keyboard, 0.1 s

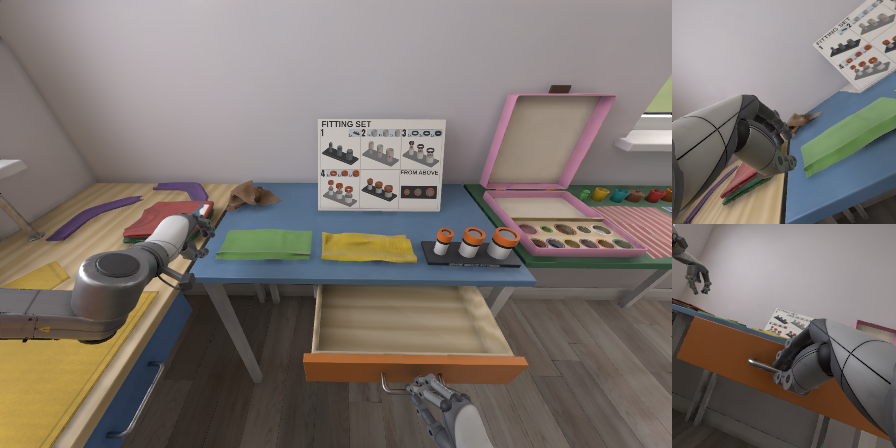R 159 566 178, -42 58 70, 0 -77 64, 3, tips 17 41 134, 27 59 136, 8 60 135, -11 47 60. L -312 399 439, 0 82 57, 0 57 -82, 26, tips 15 -30 134, 25 -71 135, 7 -72 135, -11 -44 72. Base. Head 0 38. Camera 1256, 0 62 79, 100 0 0

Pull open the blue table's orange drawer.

R> s6 x3 L> x1
